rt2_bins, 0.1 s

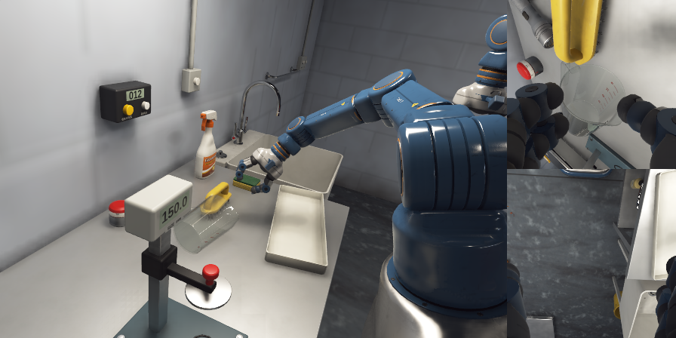R 444 62 428, 0 0 -100, 0 100 0, 115, tips 0 -72 116, 15 70 117, -15 70 117. L 423 563 150, -37 52 -77, 19 -77 -60, 42, tips 0 33 116, 15 -32 118, -15 -31 117. Camera -395 284 592, 86 29 -42, 38 -92 15

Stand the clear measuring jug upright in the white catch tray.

0 128 128 128 128 128 128 0 128 128 128 128 128 128 128 128 128 123 137 123 138 140 128 162 128 128 128 128 128 128 128 128 128
